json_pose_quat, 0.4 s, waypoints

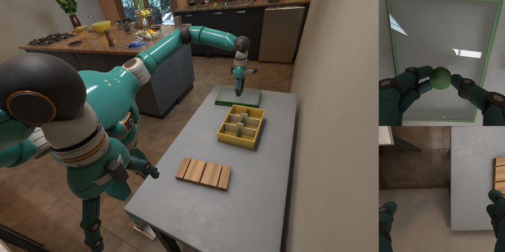R 476 -275 248, 0 0 -100, 0 100 0, 126, tips 0 -75 146, 12 74 147, -12 74 147. L 500 488 50, 0 -1 -100, 6 -100 1, 23, tips 0 20 145, 12 -20 146, -12 -20 146. Base. Camera 683 -350 552, -40 65 -64, 89 43 -13
{"right": {"position": [0.476, -0.275, 0.248], "rotation": [0.000, 0.000, 1.000, 0.000], "gripper": 0.126, "thumb": [0.000, -0.075, 0.146], "index": [0.012, 0.074, 0.147], "middle": [-0.012, 0.074, 0.147]}, "left": {"position": [0.500, 0.488, 0.050], "rotation": [0.005, 1.000, 0.028, 0.001], "gripper": 0.023, "thumb": [0.000, 0.020, 0.145], "index": [0.012, -0.020, 0.146], "middle": [-0.012, -0.020, 0.146]}, "base": [0.000, 0.000, 0.000]}

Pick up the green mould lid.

{"left": {"position": [0.500, 0.488, 0.056], "gripper": 0.006, "thumb": [0.000, -0.009, 0.130], "index": [0.012, 0.003, 0.137], "middle": [-0.012, 0.003, 0.138]}}
